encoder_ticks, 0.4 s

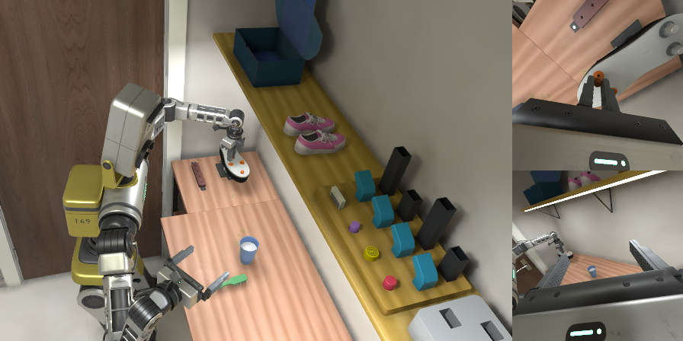R joints 12 54 62 119 -58 88 -13, 300 -360 1301, 68 73 -7, 73 -68 2, 110. L joints 65 73 -64 84 -97 91 151, 435 475 947, 0 0 -100, 62 79 0, 14. Torso joints 438. Base. Camera 226 -1117 2315, 15 73 -66, 99 -8 14
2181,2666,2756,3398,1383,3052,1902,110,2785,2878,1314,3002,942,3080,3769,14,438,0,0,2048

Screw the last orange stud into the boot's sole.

2180,2664,2757,3398,1383,3052,1901,110,2793,2872,1304,2990,944,3077,3776,0,439,0,0,2048
